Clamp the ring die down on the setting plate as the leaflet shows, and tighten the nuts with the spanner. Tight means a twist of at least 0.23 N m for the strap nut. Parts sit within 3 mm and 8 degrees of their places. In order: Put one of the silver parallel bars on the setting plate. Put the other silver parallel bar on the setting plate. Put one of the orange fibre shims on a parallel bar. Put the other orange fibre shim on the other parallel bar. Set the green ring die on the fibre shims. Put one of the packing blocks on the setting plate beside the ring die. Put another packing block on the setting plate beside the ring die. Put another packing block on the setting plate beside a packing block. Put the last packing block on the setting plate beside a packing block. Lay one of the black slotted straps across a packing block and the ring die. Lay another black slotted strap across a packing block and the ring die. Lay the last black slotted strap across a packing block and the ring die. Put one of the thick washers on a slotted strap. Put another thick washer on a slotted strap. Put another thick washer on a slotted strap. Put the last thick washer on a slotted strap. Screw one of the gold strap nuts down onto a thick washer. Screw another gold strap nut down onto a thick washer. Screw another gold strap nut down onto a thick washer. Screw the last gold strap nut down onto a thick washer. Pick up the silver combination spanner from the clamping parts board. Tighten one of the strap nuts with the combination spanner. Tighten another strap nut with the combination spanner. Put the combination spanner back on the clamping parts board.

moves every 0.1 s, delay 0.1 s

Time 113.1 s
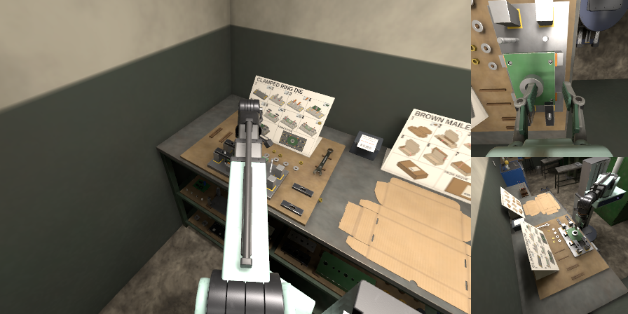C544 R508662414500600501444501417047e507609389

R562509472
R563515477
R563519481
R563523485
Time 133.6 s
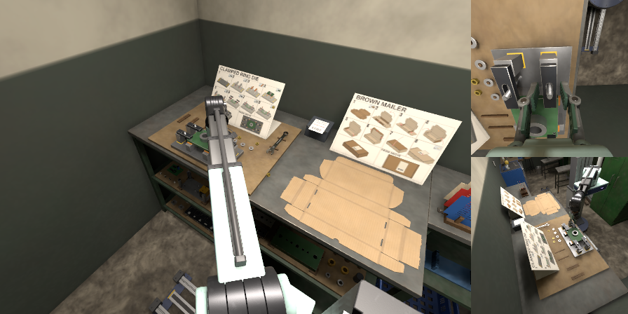C544 R479669440500600500442500418038e482615416

R518466518500507499500
R529472530500508499500
R538483539500508500500
R543496544500507500500
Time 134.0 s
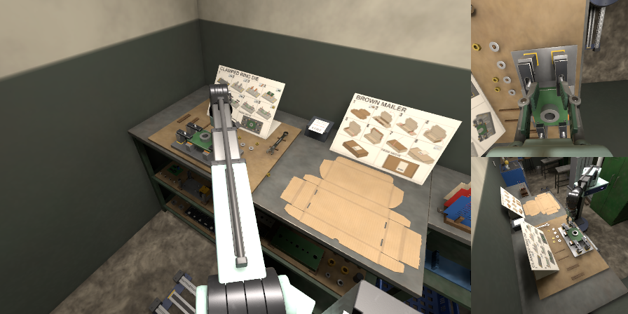C544 R485659447500600500437500423038e486606420

R545504546500507500500
R543513544500507500500
R541522541501508500500
R535534535501508499500
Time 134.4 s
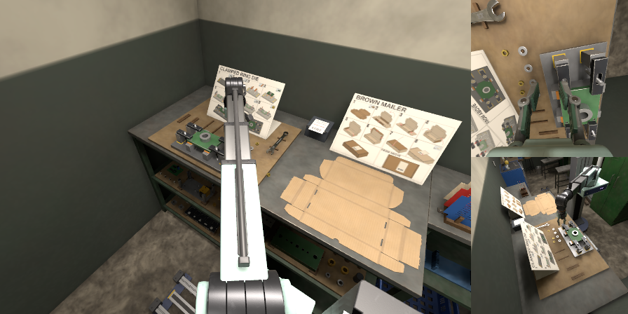C544 R500661462500600500430500428038e498606435

R528541528501508499500
R519544519500507499500
R511540511500506500500
R505531505
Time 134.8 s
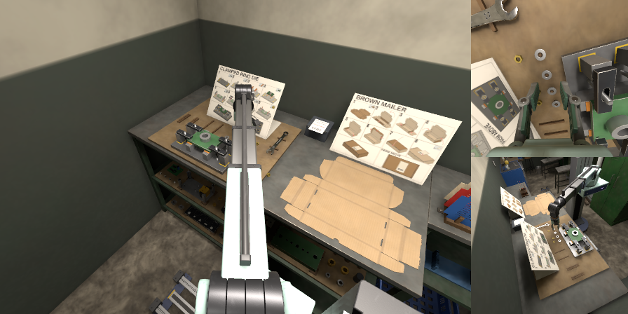C544 R509674470500600500424500435038e507617445

R502521502
R500512500
R500505500
hold
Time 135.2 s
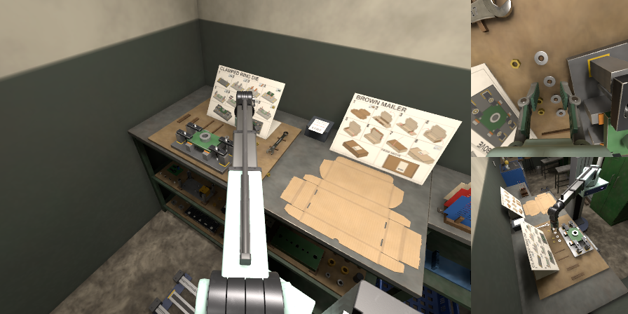C544 R509681471500600500423500436038e508624446

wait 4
R500508500
R499515501
R499519501
R499517501
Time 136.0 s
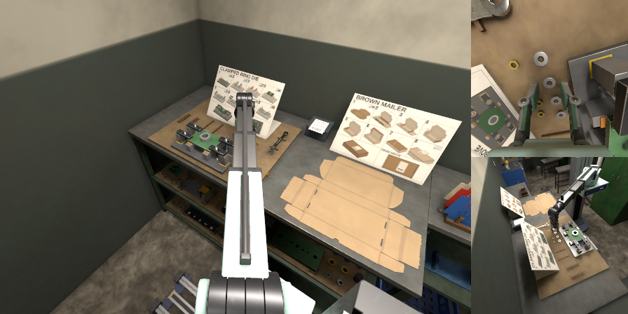C544 R509683471500600500423500436038e508626446

R500511500
hold
hold
R500500500500500500476
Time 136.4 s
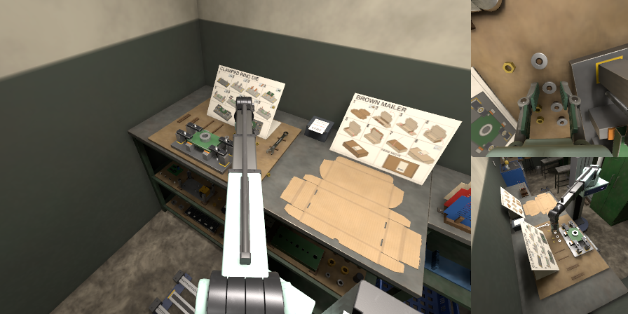C544 R509688471500600500423500436038e508630446

R500500500
hold
hold
hold
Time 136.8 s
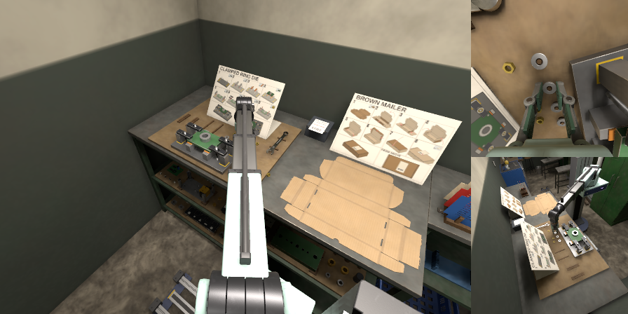C544 R509688471500600500423500436023e508630446

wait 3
R500492500
R499482499
R494466496
R487454491
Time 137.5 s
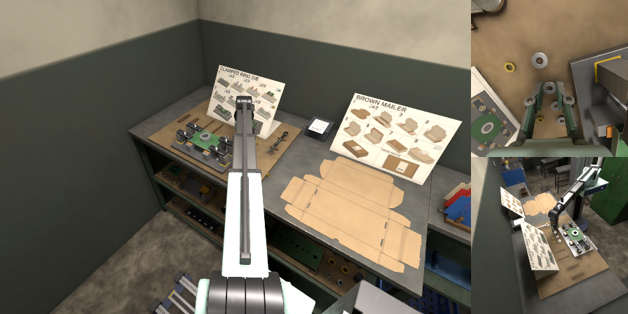C544 R509686471500600500423500436023e508628446

R478449484
R470451478
R463458473
R460465471
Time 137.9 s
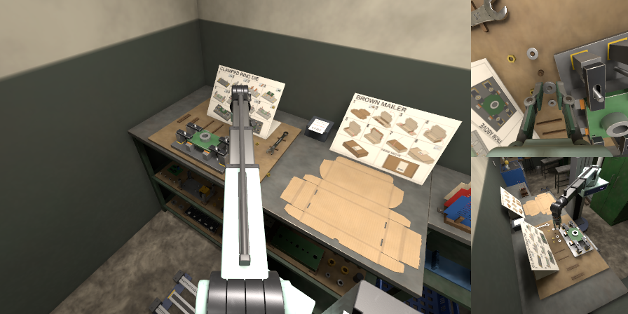C544 R503670467500600501423501436023e503615442

R463478474
R469491478
R480502486
R490508493
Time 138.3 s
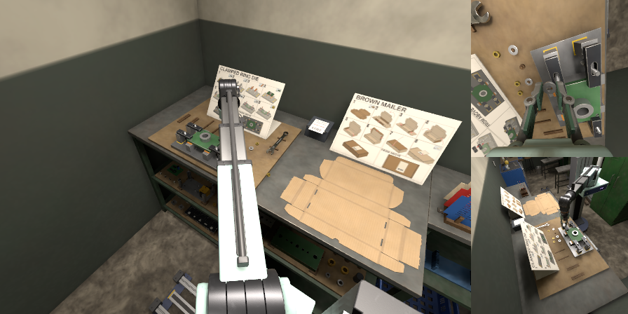C544 R491661459501600501423501436023e492607434

hold
hold
hold
R500501500
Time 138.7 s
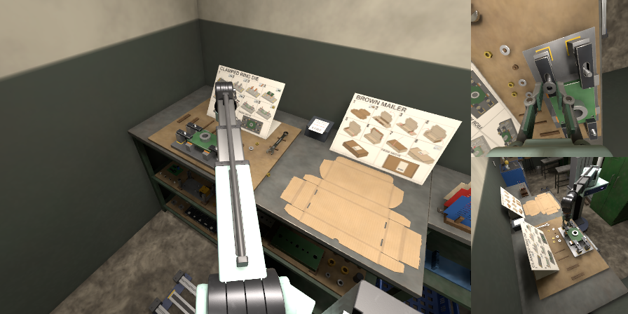C544 R488663457500600500423500436023e490609432

hold
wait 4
R500501500
R500503500499500500500
R500505500
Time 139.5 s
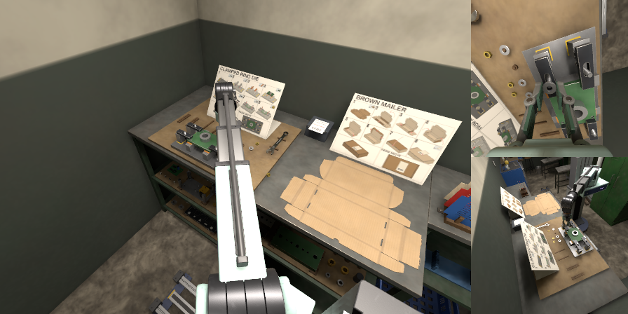C544 R488664457500600500423500436023e490609432

R500506500
R500507500
R500507500
R500507500
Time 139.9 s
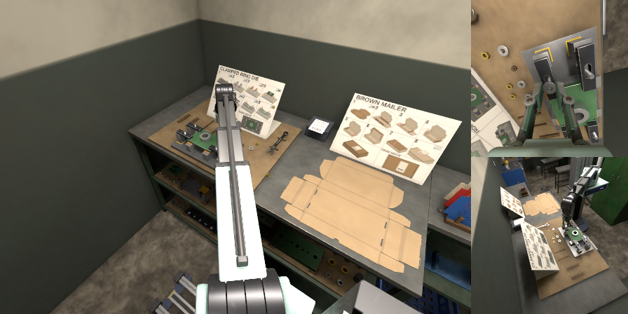C544 R488666457500600499423500436023e490611432

R500505500
hold
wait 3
R500500500500500500513
hold
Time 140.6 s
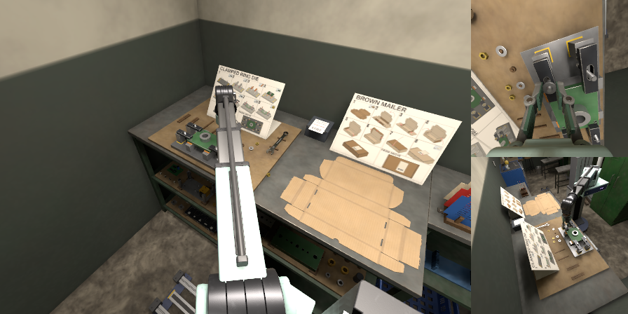C544 R488667457500600499423500436023e490612432

hold
hold
hold
hold
R500493502500500500504
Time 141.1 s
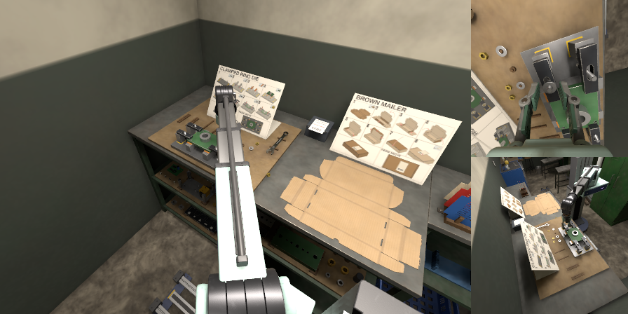C544 R488667457500600499423500436036e490612432

R500488507
R500488524
R500495542
R500503556
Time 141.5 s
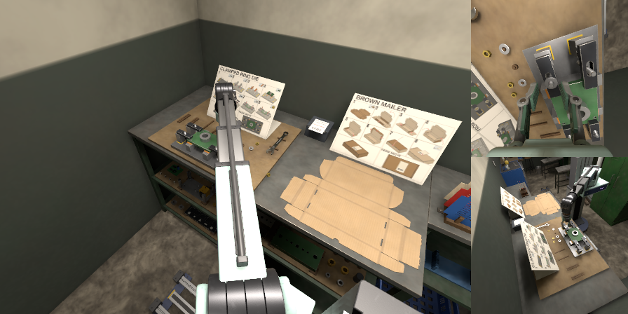C544 R488664459500600500423500436040e490610435

R499510560
R499521555501500500500
R499531546
R500537532
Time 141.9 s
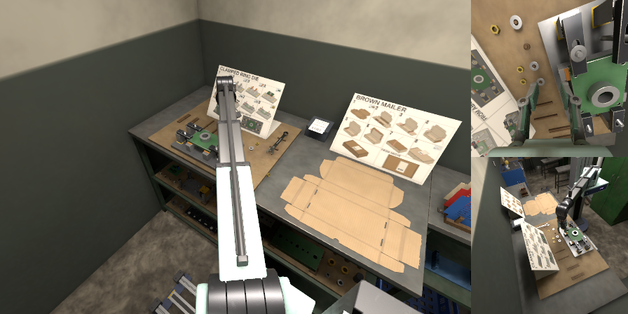C544 R488667478500600499423500436040e490612453

R500537519
R500529509
R500521503
hold
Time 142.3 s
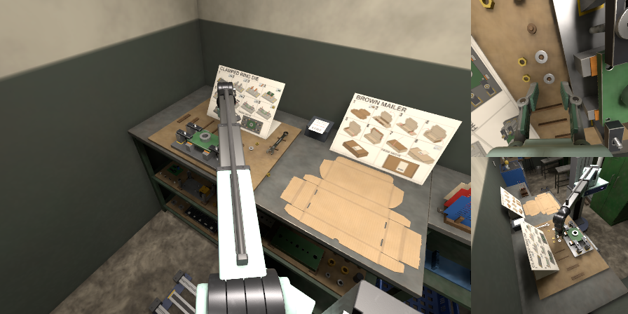C544 R488679486500600500423500436040e490622461

R500505500
hold
hold
hold
